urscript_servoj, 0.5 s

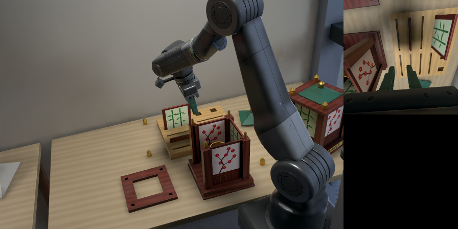R joints -25 36 85 -10 65 -57, 539 115 190, -2 -18 -98, 100 -6 -1, 26. Torso joints 450. Camera -479 452 899, 80 -20 -56, -31 -95 -10
servoj([-0.4362, 0.6284, 1.4773, -0.1695, 1.1351, -0.9960])
rq_move(195)
set_torso([0.450])

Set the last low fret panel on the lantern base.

servoj([-0.4341, 0.8715, 1.4168, -0.2653, 0.9969, -0.9143])
